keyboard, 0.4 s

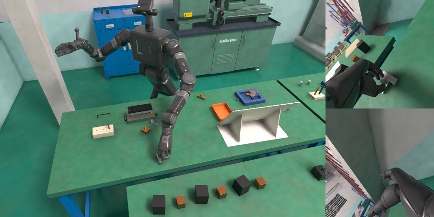R -637 604 1310, 38 -13 -92, -92 -11 -37, 96, tips 15 -12 123, 21 106 124, 4 106 125, -13 107 122, -28 104 102. L -23 1032 790, 0 100 1, 23 0 97, 16, tips 15 -31 125, 24 -63 125, 7 -63 125, -10 -40 66, -21 -39 59. Base. Camera 1081, -1 65 76, 100 2 0

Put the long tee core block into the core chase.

L> f8 x16 thumb 0 -3 0 index 0 7 0 middle 0 6 0
